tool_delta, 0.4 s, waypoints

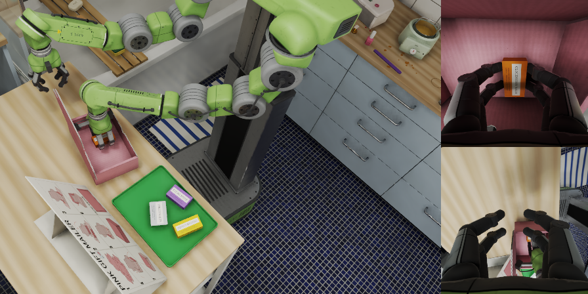R -397 1139 906, 1 100 0, 85 -1 52, 31, tips 18 -23 146, 18 23 146, -18 24 147, -18 -24 146. L -231 1296 801, 0 100 0, -52 0 86, 35, tips 18 25 146, 18 -25 146, -18 -25 146, -18 26 146. Base. Camera 2157, 13 84 52, 99 -15 0

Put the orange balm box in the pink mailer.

R500500500500500500499t500501500i500500500m500499500r500501499 L500500500500500500512t500506500i500494500m500494500r500506500
